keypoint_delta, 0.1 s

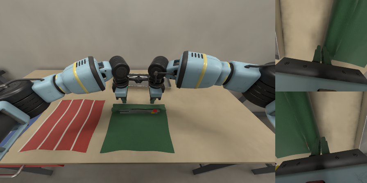R 80 385 338, -1 100 6, -1 -6 100, 7. L -73 385 339, 0 100 5, -2 5 -100, 6. Base. Head 0 43. Camera 1288, 0 68 73, 100 0 0

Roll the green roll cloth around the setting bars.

R501500496500500495500500504 L500500496500500496500500504 E500501
